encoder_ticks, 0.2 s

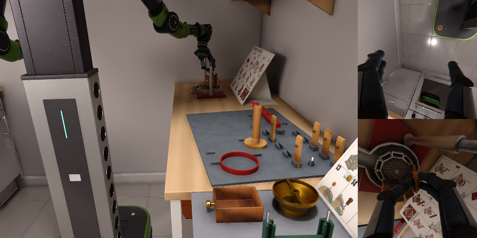R joints 37 38 48 -4 -106 14, 547 -623 1024, 14 -38 -92, 63 -68 37, 3, tips 0 -12 145, 12 9 146, -12 9 146. L joints -1 -43 129 0 -108 0, 191 219 985, 30 0 -95, -95 0 -30, 126, tips 0 75 145, 12 -74 147, -12 -74 147. Torso joints 840. Base. Camera -1119 -477 1339, 93 3 -36, 2 -100 -4
2472,2486,2600,2008,841,2212,3,0,-12,145,12,9,146,-12,9,146,2042,1559,3512,2048,815,2053,126,0,75,145,12,-74,147,-12,-74,147,840,0,0,2048

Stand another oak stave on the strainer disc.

2472,2482,2624,2007,820,2211,0,0,-3,142,12,1,142,-12,0,142,2044,1560,3512,2048,815,2051,126,0,75,145,12,-74,147,-12,-74,147,831,0,0,2048
